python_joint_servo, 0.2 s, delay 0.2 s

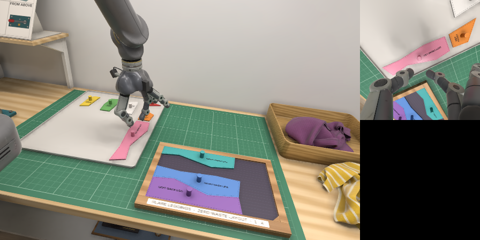R joints 47 24 11 123 -18 36 -5, 422 -279 96, 4 -3 -100, 82 -57 5, 29, tips 0 -27 175, 30 122 159, 0 25 178, -30 124 157. Torso joints 710. Camera -227 -450 485, 86 3 -50, 8 -99 8
arm.servo_j([0.818, 0.412, 0.184, 2.140, -0.309, 0.633, -0.083])
arm.gripper.move(0.029)
arm.move_thumb(0.000, -0.027, 0.175)
arm.move_index(0.030, 0.122, 0.159)
arm.move_middle(0.000, 0.025, 0.178)
arm.move_ring(-0.030, 0.124, 0.157)
torso.move(0.710)

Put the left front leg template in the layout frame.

arm.servo_j([0.765, 0.467, 0.183, 2.141, -0.340, 0.573, 0.117])
arm.move_index(0.030, 0.125, 0.157)
